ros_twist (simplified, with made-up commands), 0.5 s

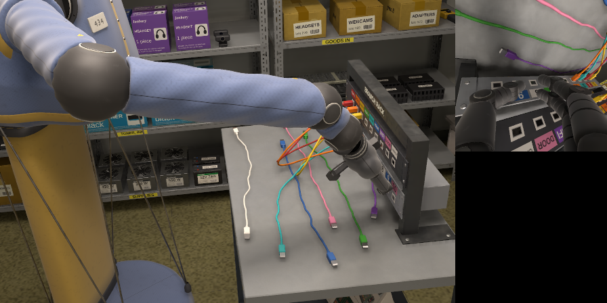R 900 -203 98, 27 60 -75, -60 72 36, 23, tips 0 -23 177, 15 22 178, -15 22 178. Base. Camera 882 -1336 802, -25 83 -49, 96 25 -7

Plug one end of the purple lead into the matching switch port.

twist: {linear: {x: 0.002, y: -0.003, z: -0.069}, angular: {x: 0.08, y: -0.12, z: 0.00}}
gripper: {position: 0.023}
thumb: {thumb_x: 0.000, thumb_y: 0.000, thumb_z: 0.000}
index: {index_x: 0.000, index_y: 0.000, index_z: 0.000}
middle: {middle_x: 0.000, middle_y: 0.000, middle_z: 0.000}
cmd_vel: {linear: {x: 0.000, y: 0.000}, angular: {z: 0.000}}
